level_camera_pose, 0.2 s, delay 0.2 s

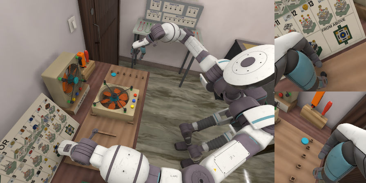R 74 681 961, 0 100 1, -98 0 18, 13, tips 22 34 153, 23 82 154, 9 54 93. L -243 830 279, 2 99 13, 98 0 -18, 14, tips 21 -34 153, 23 -82 155, 9 -54 93. Base. Camera 1697, 8 74 66, 99 -11 0
R519670490500600501402500518013t500500500i500500500m500500500 L439707320502599513598500482014t500500500i500500500m500500500 B500500500

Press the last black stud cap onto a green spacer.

Rm500500501 L439711320502599513598500482014
